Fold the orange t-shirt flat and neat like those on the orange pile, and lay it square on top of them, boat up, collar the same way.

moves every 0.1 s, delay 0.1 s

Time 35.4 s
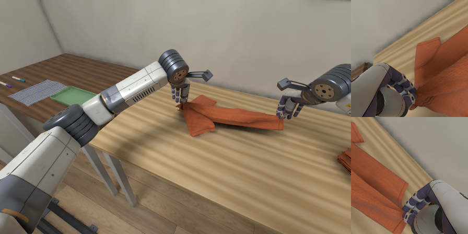C541 R598593356500600499524501597000t517547621i521560627m504554625r488550622l472552609e631564261 L506593379500600499476499403000t519450621i522439627m505448624r488451622l472448609e430570318

R500491497 L499491496500499500500
R500491497500499500500 L498491495
R500489496 L498489494
R499487496 L498487493500499500500
R499486495500499501500 L498486493
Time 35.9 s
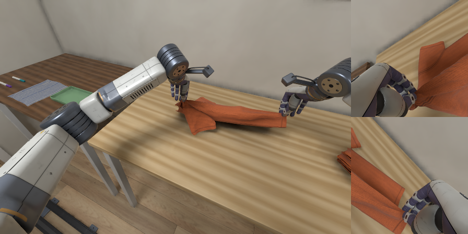C541 R598588354500600499523501597000t517547621i521560627m504554625r488550622l472552609e631562260 L505588376500600499477499403000t519450621i522439627m505448624r488451622l472448609e429568318

R499486494 L498486492500499500500
R499485494500499500500 L498485490500499500500
R499483494500498500500 L498483489500499500500
R499482493 L497482488500499500500
R499481491501499500500 L497481487500499500500
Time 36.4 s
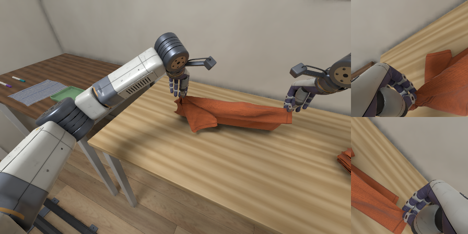C541 R598579351499600499520501598000t517547621i521560627m504554625r488550622l472552609e632559259 L504579371500600500479500402000t519450621i522439627m505448624r488451622l472448609e428564318

R498481490500498500500 L497480486500499500500
R499480490500498500500 L497480485500498500500
R499481490 L497481485
R498481490500499500500 L497481485500499500500e498485501
R497482490500498500500 L496482484500498500500e494482500
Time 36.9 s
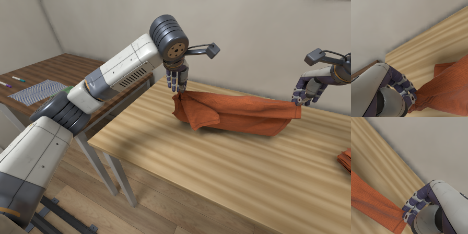C541 R597569346499600500518500598000t517547621i521560627m504554625r488550622l472552609e633556258 L502569363500600500482500402000t519450621i522439627m505448624r488451622l472448609e427559319

R498482490500498500500 L496482484e492478500
R498482489500498500500 L496482484500499500500e491475498
R498483488 L496483483499499500500e490476497
R498483488500498500500e501493496 L496483483499498500500e492477497
R498484488500498500500 L497484483500498500500e492476496
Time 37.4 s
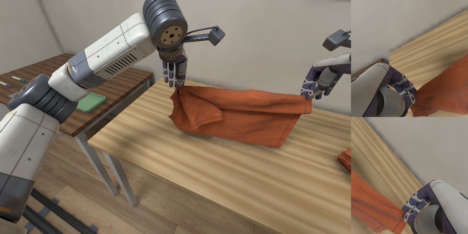C541 R596559340500600500515500599000t517547621i521560627m504554625r488550622l472552609e633552257 L500558354500600500485500401000t519450621i522439627m505448624r488451622l472448609e422546318

R498484488500498500500 L497484482500498500500e492474495
R498485487500498500500 L496485481e492475494
R498485487500498500500 L496485481500498500500e492475493
R497486487499498500500 L496485481500498500500e493475492
R497485486500498500500 L496485480e494474491
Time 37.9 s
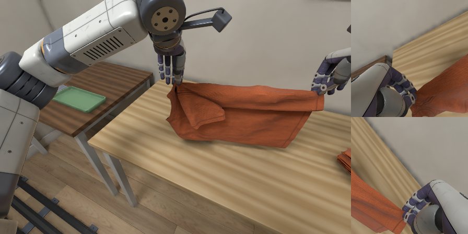C541 R595551333500600500511500599000t517547621i521560627m504554625r488550622l472552609e634550255 L498551344500600500488500401000t519450621i522439627m505448624r488451622l472448609e418533314

R497485486500498500500 L496485480499498501500e494475491
R497486485500498500500 L496485479e494475490
R497486485 L496486478500498500500e493475488
R497487485500498500500 L496486478500498500500e494475487
R497487484499498500500 L496486478500498500500e494475486
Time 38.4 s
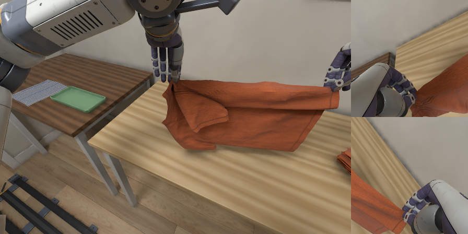C541 R593543325500600501508499600000t517547621i521560627m504554625r488550622l472552609e635548253 L496543333500600500492500400000t519450621i522439627m505448624r488451622l472448609e414520308

R497488484499498500500 L496487478500498500500e494475485
R497488484500498500500 L496488479e494476484
R497489485 L496489479499498500500e494477483
R498490486500498500500 L496490480e495478482
R497491487e501494494 L496491482500499500500e495479482
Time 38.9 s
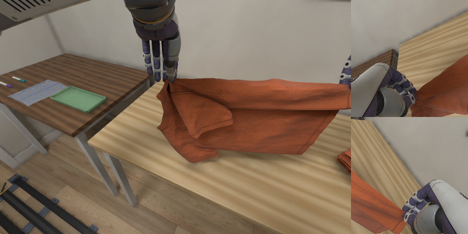C541 R591537317500600500504500600000t517547621i521560627m504554625r488550622l472552609e635545252 L494537321500600500495500400000t519450621i522439627m505448624r488451622l472448609e411507299

R497492488e502492492 L497492483500499500500e496481483
R498493489500499500500e501493493 L497493484500499500500e497486487
R498494489499498500500 L497494486
R498495491 L498494488500499500500
R498495492500499500500 L498495489
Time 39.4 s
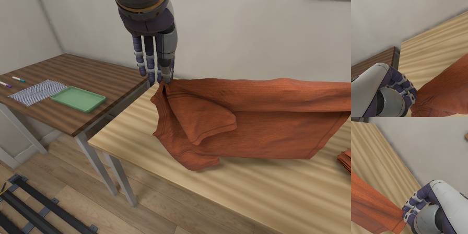C541 R590533311500600500502500600000t517547621i521560627m504554625r488550622l472552609e636543249 L493533313500600500497500400000t519450621i522439627m505448624r488451622l472448609e410501294

R499495493 L498496490500499500500e499493493
R499496493 L498496491e498492491
R499497494500499500500 L498497493e498491490
R499498496 L499498495499499500500e499492491
L499499497
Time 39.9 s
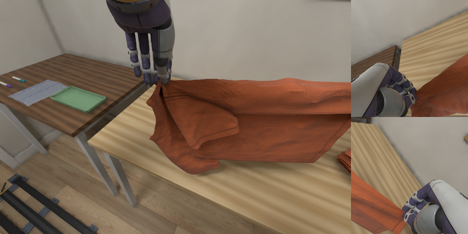C541 R589531307500600500500500600000t517547621i521560627m504554625r488550622l472552609e636542248 L492531308500600500498500400000t519450621i522439627m505448624r488451622l472448609e409496289

hold
L500500500
hold
hold
hold
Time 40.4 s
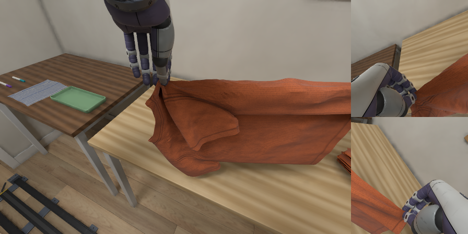C541 R589531306500600500500500600000t517547621i521560627m504554625r488550622l472552609e636542248 L492531307500600500499500400000t519450621i522439627m505448624r488451622l472448609e409496289

hold
hold
hold
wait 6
R500497501 L500497501501500500500
R500493502e499494501 L500494502
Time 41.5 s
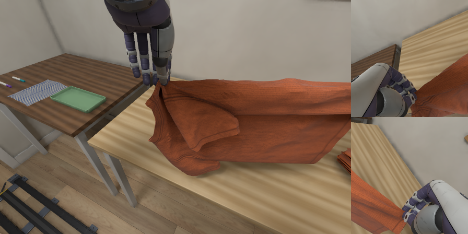C541 R589531307500600500500500600000t517547621i521560627m504554625r488550622l472552609e635542248 L492531307500600500499500400000t519450621i522439627m505448624r488451622l472448609e409496289

R499490503e498491502 L500491503501500501500
R499490503501500500500e498492502 L500490503
R499492505e498494503 L501491505501500500500
R499494508501501500500e498494503 L502494507501500500500
R500500511e499496501 L501500511
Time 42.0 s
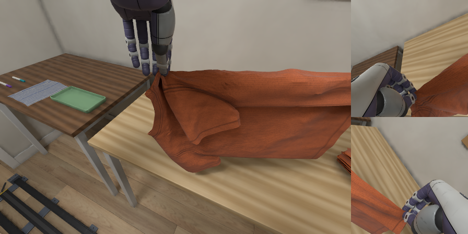C541 R589527308500600501500499600000t517547621i521560627m504554625r488550622l472552609e635538249 L492526309500600501499501400000t519450621i522439627m505448624r488451622l472448609e410495288

R500506513500501500500e500500501 L501506514
R500511515e500503502 L500511516
R500515517499501500500 L500514517499500500500
R501516518499502500500 L500516518
R501517518 L500517518
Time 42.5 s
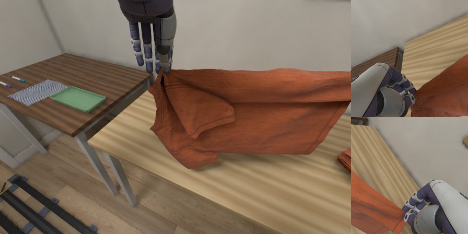C541 R589530316500600501502499600000t517547621i521560627m504554625r488550622l472552609e634538251 L492530316499600501499501400000t519450621i522439627m505448624r488451622l472448609e410498291

R500516517500501500500 L499516517
R500515516500501500500 L499515516
R500514516500501500500 L500514516
R500514516500501500500 L500514516
R500514516 L500514516
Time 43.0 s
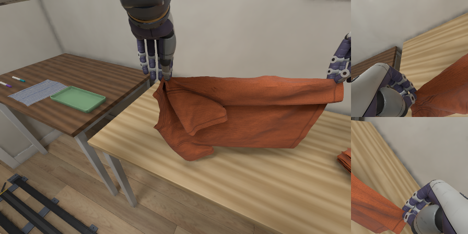C541 R589539326500600500505500600000t517547621i521560627m504554625r488550622l472552609e634541254 L492539327499600501499501400000t519450621i522439627m505448624r488451622l472448609e410504296

R500514515500501500500 L500514515e499506505
R500514515 L500514515e500505504
R501514515501501500500 L500514515
R501515515 L500514515
R500515515500501500500 L500515515
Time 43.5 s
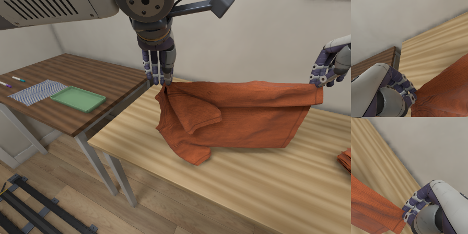C541 R589547334500600500507500600000t517547621i521560627m504554625r488550622l472552609e633544257 L492547335500600501499501400000t519450621i522439627m505448624r488451622l472448609e409508299

R500515515500501500500 L500515515
R500514515500501500500 L500515515
R500515515500501500500 L500515515
R500515515 L500515515
R500515514500501500500 L500515514
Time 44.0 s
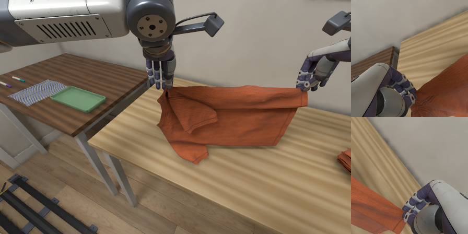C541 R589555342500600500508500600000t517547621i521560627m504554625r488550622l472552609e632546260 L492555343499600501499501400000t519450621i522439627m505448624r488451622l472448609e410513303

R500515514 L500515514
R500515514501501500500 L500514514
R500515513501501500500 L500514513
R500513512500501500500 L500513512500500500500e502504503
R500511510500501500500 L500512510
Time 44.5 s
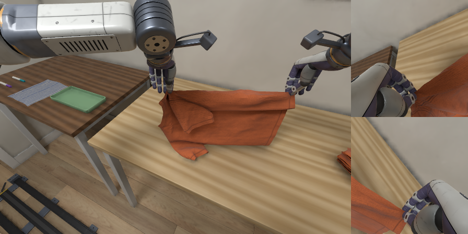C541 R589563349500600500510500600000t517547621i521560627m504554625r488550622l472552609e631549263 L492562350499600501499501400000t519450621i522439627m505448624r488451622l472448609e411517305

R501510508 L500510509
R500508507 L500508507
R500506505 L500506505
R500504504500501500500 L500505504
R500502502
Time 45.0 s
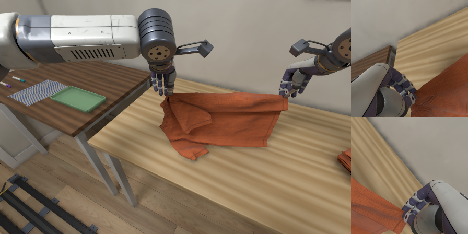C541 R589568353500600500511500599000t517547621i521560627m504554625r488550622l472552609e630550265 L492567354499600500499500400000t519450621i522439627m505448624r488451622l472448609e411519307

hold
hold
hold
hold
hold
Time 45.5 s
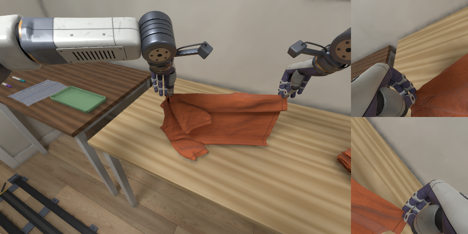C541 R589568354500600500512500599000t517547621i521560627m504554625r488550622l472552609e629550265 L492568355499600500499500400000t519450621i522439627m505448624r488451622l472448609e412519307

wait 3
R501501502 L500501502
R501503504 L500503504
R500505506 L500505506
R499506507 L500506507
R500507509500501500500 L500507508
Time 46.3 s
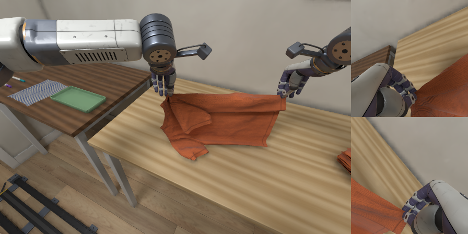C541 R589570356500600500511500599000t517547621i521560627m504554625r488550622l472552609e629551266 L492570357499600501499501400000t519450621i522439627m505448624r488451622l472448609e412521308

R501508510 L500508510
R501510512501501500500 L500510512
R500511514501501500500 L500512514
R500512516 L500513515501500500500
R500513516501501500500 L500513516
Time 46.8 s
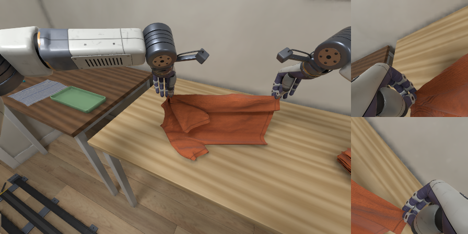C541 R589575363500600500513500599000t517547621i521560627m504554625r488550622l472552609e626553270 L492575364499600501499501400000t519450621i522439627m505448624r488451622l472448609e413524310

R500514517e495502509 L500513517
R501514516500502500500e494501509 L500514516
R500513516 L500514516501500499500
R500514516501501499500 L500514516
R500514517 L500514516e506506504
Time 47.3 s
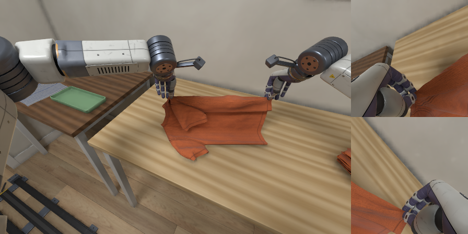C541 R589583372500600501516499599000t517547621i521560627m504554625r488550622l472552609e623555276 L493583373500600502499502400000t519450621i522439627m505448624r488451622l472448609e416530313

R500514516501501500500 L500514516
R501514516501502500500 L500514516501500500500
R500514516 L500514516
R500513516501501500500 L500514516501500500500
R500514516501501500500 L499514516
